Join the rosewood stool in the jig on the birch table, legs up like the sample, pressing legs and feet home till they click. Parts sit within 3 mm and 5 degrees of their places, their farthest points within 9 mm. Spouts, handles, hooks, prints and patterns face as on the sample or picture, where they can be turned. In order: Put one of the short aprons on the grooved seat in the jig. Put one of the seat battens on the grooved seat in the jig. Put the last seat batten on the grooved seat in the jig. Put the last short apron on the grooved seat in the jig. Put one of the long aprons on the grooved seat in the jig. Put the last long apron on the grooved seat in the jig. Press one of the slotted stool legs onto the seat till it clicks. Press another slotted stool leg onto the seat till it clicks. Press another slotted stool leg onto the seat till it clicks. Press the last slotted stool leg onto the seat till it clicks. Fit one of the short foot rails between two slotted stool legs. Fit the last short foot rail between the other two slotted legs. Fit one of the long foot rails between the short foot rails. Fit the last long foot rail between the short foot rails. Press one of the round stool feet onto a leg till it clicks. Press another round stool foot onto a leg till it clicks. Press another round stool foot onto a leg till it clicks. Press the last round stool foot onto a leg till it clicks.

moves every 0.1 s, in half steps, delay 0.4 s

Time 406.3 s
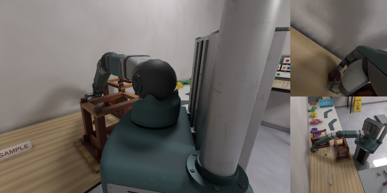C520 R401613502500600500448500585019t515523624i515571625m506543574e459517414

Rt501514497i502487497
Rm500500497
Rm500500497
Rm500500497
Rm500500497
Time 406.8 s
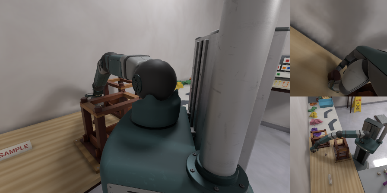C520 R401613502500600500448500585014t515526624i516567625m507543573e459517414

R500496500t502512497m500500497
R500480500
R500462500m500500497
R500452500
R500454500
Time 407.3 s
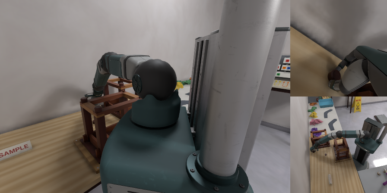C520 R401613502500600500448500585013t515527624i516566625m507543569e459517414

R500470500m500501498
hold
hold
hold
R505492496
